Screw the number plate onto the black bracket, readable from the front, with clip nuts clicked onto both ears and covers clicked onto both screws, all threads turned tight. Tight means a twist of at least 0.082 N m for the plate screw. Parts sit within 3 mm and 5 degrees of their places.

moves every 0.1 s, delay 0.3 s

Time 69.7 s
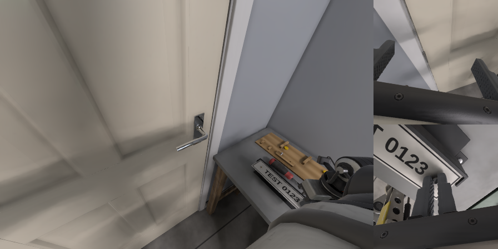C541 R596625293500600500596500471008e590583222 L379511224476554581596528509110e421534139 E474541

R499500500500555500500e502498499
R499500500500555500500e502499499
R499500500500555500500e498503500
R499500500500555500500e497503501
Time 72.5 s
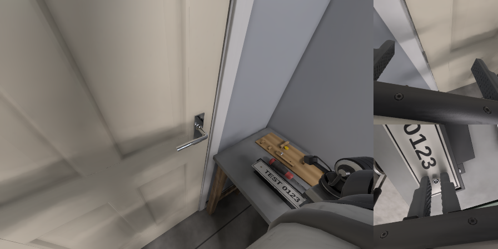C541 R596625293500600500584499554015e599572220 L379511224476554581596528509110e421533139 E474541

R500500500500445500500e499501500
R500500500500445500500e501499500
R500500500500444500500e501499500
R500500500500444500500e501499500
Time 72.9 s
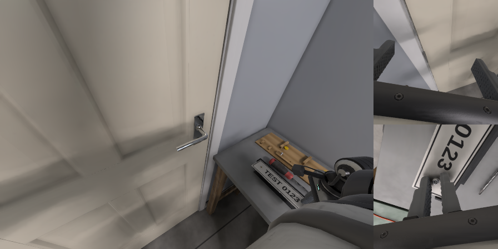C541 R596625293500600500517500599015e599573220 L379511224477554581596528509110e421534138 E474541

R500500500500445500500e500500501
R500500500500445500500e505494501
R500500500499449500500e506493501
R500500500499468500500
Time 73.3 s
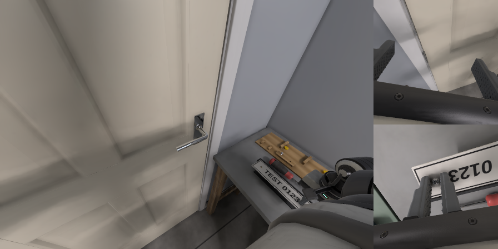C541 R596625293500600501438500579015e599572220 L379511224476554581596528509110e421533139 E474541

R500500500500488500500
hold
R500500500500500500485
R500500500500501500500
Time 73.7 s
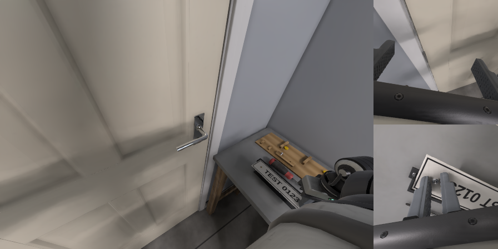C541 R596625293500600500405500531015e602570221 L379511224477554581596528509110e421534138 E474541

hold
hold
hold
hold
